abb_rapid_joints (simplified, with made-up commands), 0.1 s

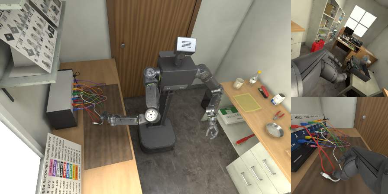R joints 70 -1 115 102 -118 -38 128, 176 -602 100, -11 -65 -75, -99 15 1, 13, tips 12 22 104, 13 57 106, 5 37 62, -8 34 55, -18 33 50. L joints -1 47 -21 128 3 -43 125, 502 181 202, 56 -74 -37, -76 -64 11, 13, tips 13 -21 104, 13 -57 105, 5 -36 63, -8 -34 55, -18 -33 50. Torso joints 808. Base. Camera 973 -462 1282, -63 17 -76, 17 98 8
T_ROB_R: MoveAbsJ [70.2,-1.4,115.1,102.0,-118.1,-37.9,128.2], v10, fine, tool0;
T_ROB_R: g_MoveTo 12.8;
T_ROB_R: Set_thumb [12.2,21.6,104.3];
T_ROB_R: Set_index [12.5,56.9,105.6];
T_ROB_R: Set_middle [5.4,37.1,62.2];
T_ROB_R: Set_ring [-8.2,33.8,55.4];
T_ROB_R: Set_little [-17.8,32.9,49.8];
T_ROB_L: MoveAbsJ [-1.2,47.5,-21.4,128.5,2.7,-43.3,125.4], v10, fine, tool0;
T_ROB_L: g_MoveTo 12.9;
T_ROB_L: Set_thumb [12.8,-21.2,104.2];
T_ROB_L: Set_index [12.7,-57.1,105.2];
T_ROB_L: Set_middle [5.4,-36.3,62.6];
T_ROB_L: Set_ring [-8.3,-33.9,55.3];
T_ROB_L: Set_little [-18.2,-33.1,50.1];
Set_torso [808.0];
Set_base [0.0,0.0,0.0];

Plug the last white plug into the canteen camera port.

T_ROB_R: MoveAbsJ [64.3,-1.8,114.4,93.5,-121.4,-43.8,141.9], v400, fine, tool0;
T_ROB_R: g_MoveTo 13.4;
T_ROB_R: Set_thumb [12.3,21.1,105.1];
T_ROB_R: Set_index [12.4,57.2,105.6];
T_ROB_R: Set_middle [5.3,37.2,62.1];
T_ROB_R: Set_ring [-8.3,33.6,54.8];
T_ROB_R: Set_little [-17.4,32.9,49.0];
T_ROB_L: MoveAbsJ [-1.2,47.4,-21.4,128.5,2.7,-43.2,125.4], v10, fine, tool0;
T_ROB_L: g_MoveTo 13.3;
T_ROB_L: Set_index [12.6,-56.9,105.2];
T_ROB_L: Set_middle [5.3,-37.1,61.9];
T_ROB_L: Set_little [-18.0,-33.3,49.2];
